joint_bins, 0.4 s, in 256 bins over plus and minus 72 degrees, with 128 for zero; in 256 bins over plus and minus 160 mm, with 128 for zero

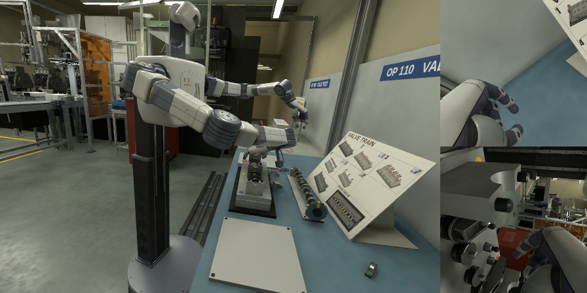R joints 68 1 -88 64 130 -84 -162, 395 168 965, -25 74 -62, -95 -32 0, 44, tips 15 6 125, 15 87 126, 6 43 74, -10 40 65, -21 40 59. L joints 74 78 -69 110 60 -72 52, 545 420 1103, 0 0 -100, -95 -30 0, 0, tips 16 -48 121, 21 -80 125, 6 -43 74, -10 -40 66, -22 -39 59. Torso joints 782. Base. Camera 638 -746 1270, -41 87 -28, 89 45 7

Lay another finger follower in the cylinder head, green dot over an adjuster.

129 129 129 130 129 128 130 119 128 128 128 128 128 128 128 128 128 128 128 128 128 127 129 128 128 128 128 128 128 128 0 128 128 128 128 128 128 128 128 128 128 128 128 128 128 128 128 128 128 128
